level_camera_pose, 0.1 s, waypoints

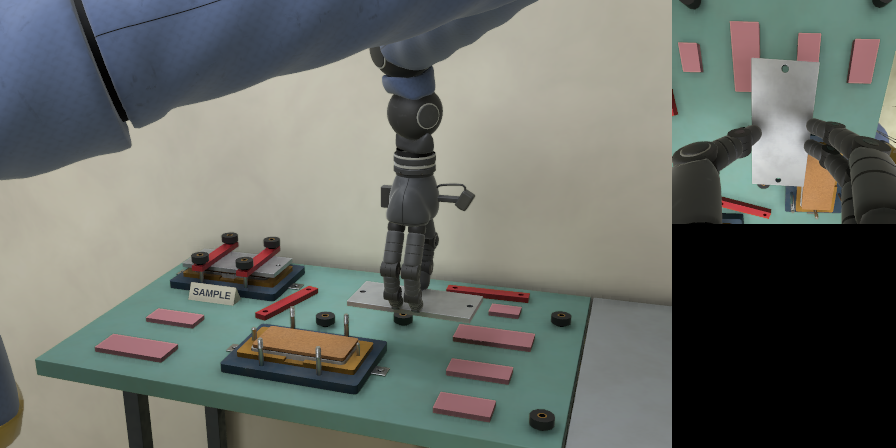R 106 471 1132, 0 100 1, -39 1 -92, 57, tips 0 -41 177, 15 38 178, -15 38 178. Base. Camera 1376, -1 31 95, 100 2 0
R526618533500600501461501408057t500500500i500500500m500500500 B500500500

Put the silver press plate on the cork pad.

R499617528501600500459501409043t500528492i500480495m500480495
